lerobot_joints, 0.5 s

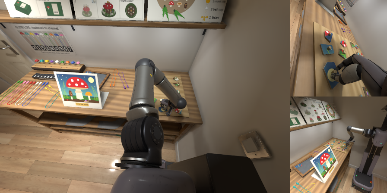R joints 140 78 -96 114 -60 79 25, -49 -476 35, 0 0 -100, 64 -77 0, 1, tips 13 29 105, 13 49 106, 6 36 59, -9 34 53. Torso joints 836. Base. Head -85 52. Camera 55 -77 682, 5 -61 -79, -100 -9 0
{"j1.pos": 140.2, "j2.pos": 77.5, "j3.pos": -96.1, "j4.pos": 113.8, "j5.pos": -60.4, "j6.pos": 79.3, "j7.pos": 24.8, "grip.pos": 1, "thumb_x.pos": 12.8, "thumb_y.pos": 28.8, "thumb_z.pos": 104.6, "index_x.pos": 13.2, "index_y.pos": 48.8, "index_z.pos": 105.6, "middle_x.pos": 5.6, "middle_y.pos": 36.4, "middle_z.pos": 59.1, "ring_x.pos": -8.5, "ring_y.pos": 33.7, "ring_z.pos": 52.5, "t1.pos": 836.0, "forward.pos": 0.0, "left.pos": 0.0, "turn_left.pos": 0.0, "pan.pos": -85.0, "tilt.pos": 52.1}

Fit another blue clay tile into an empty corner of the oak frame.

{"j1.pos": 139.9, "j2.pos": 63.7, "j3.pos": -94.1, "j4.pos": 119.0, "j5.pos": -60.2, "j6.pos": 71.8, "j7.pos": 33.5, "grip.pos": 0, "thumb_x.pos": 13.7, "thumb_y.pos": 37.2, "thumb_z.pos": 102.6, "index_x.pos": 14.3, "index_y.pos": 41.0, "index_z.pos": 103.5, "middle_x.pos": 5.6, "middle_y.pos": 36.5, "middle_z.pos": 55.0, "ring_x.pos": -8.5, "ring_y.pos": 33.6, "ring_z.pos": 50.1, "t1.pos": 835.6, "forward.pos": 0.0, "left.pos": 0.0, "turn_left.pos": 0.0, "pan.pos": -85.0, "tilt.pos": 52.1}
